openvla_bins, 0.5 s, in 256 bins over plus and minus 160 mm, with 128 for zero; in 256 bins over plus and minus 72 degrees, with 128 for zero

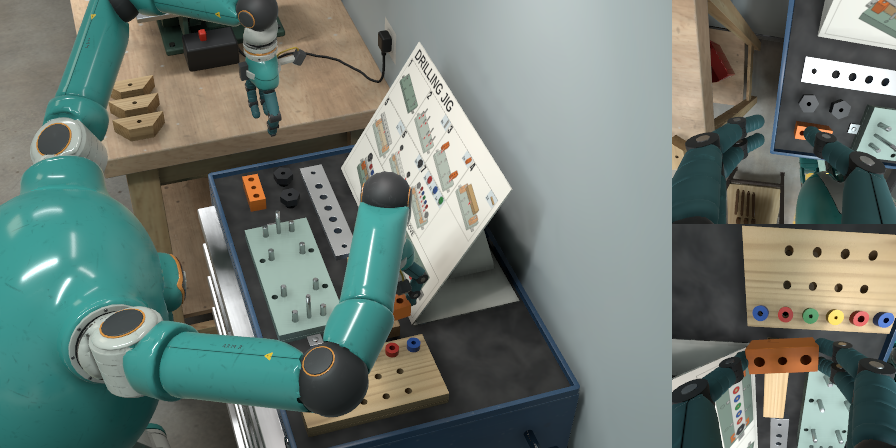R 77 130 1639, 3 72 69, -93 28 -25, 68, tips 0 -45 145, 12 41 146, -12 41 146. L -129 -197 1940, 2 72 69, 37 64 -68, 43, tips 0 31 145, 12 -29 147, -12 -29 147. Base. Camera 1313, -2 -73 -69

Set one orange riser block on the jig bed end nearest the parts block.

51 99 136 128 134 134 108 128 128 128 128 128 128 128 128 128 128 128 128 128 128 128 88 128 128 128 128 128 128 128 128 128 128 128 128
